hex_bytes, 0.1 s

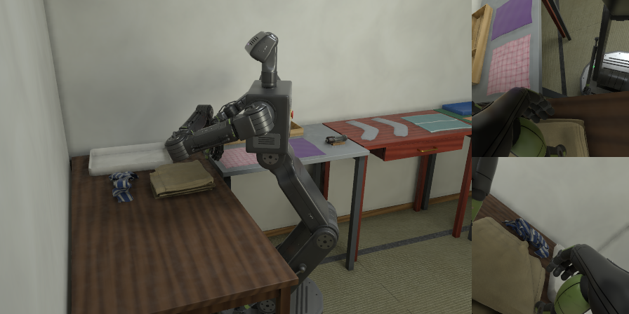R -192 744 2059, -37 92 -13, -87 -39 -29, 49, tips 15 15 124, 21 79 125, 4 79 125, -13 79 121, -28 81 110. L -116 745 1867, -25 94 -24, -62 -35 -71, 50, tips 15 -14 124, 21 -79 125, 4 -79 126, -13 -80 121, -28 -82 109. Base. Camera 899, 0 37 93, 100 1 0

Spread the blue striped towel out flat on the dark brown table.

80987082D7D08057EC8A98008348008007D28008008008008008008008008008007E087382082683A7477C77FF7F1800800800800800800800800800800800800800800800800
